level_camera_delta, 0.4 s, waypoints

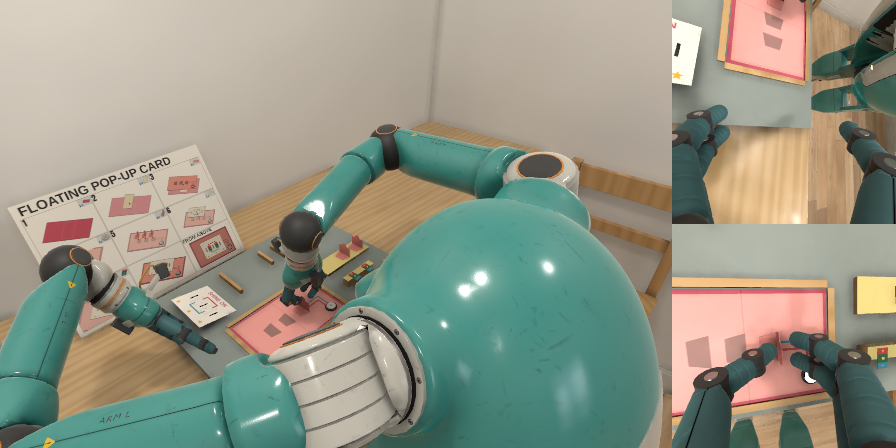R -89 629 683, -7 93 35, 69 -21 70, 12, tips 0 -16 146, 12 13 147, -12 13 146. L -270 582 522, 61 79 10, 64 -42 -64, 110, tips 0 65 146, 12 -63 147, -12 -63 147. Base. Camera 1528, -2 55 83, 100 3 0

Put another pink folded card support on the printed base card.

R521470541498499514499t500500500i500501500m500501500 L500500500500500500499t500500500i500500500m500501500 B500500500
